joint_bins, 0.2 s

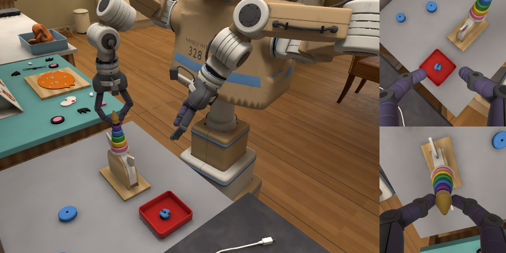R joints 123 -3 -123 76 -64 38 -163, 438 -91 252, 0 0 -100, 88 -48 0, 17, tips 0 -16 145, 0 17 147. L joints 120 40 -101 117 -59 10 -150, 420 139 306, 29 -41 -87, -81 -58 1, 43, tips 0 30 146, 0 -30 146. Torso joints 483. Base. Camera 858 548 704, -64 -54 -55, -65 76 1

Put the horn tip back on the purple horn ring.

126 128 128 129 129 125 129 4 128 128 128 128 128 128 128 128 128 128 128 128 128 88 128 128 128 128 128 128 128 128 128 128
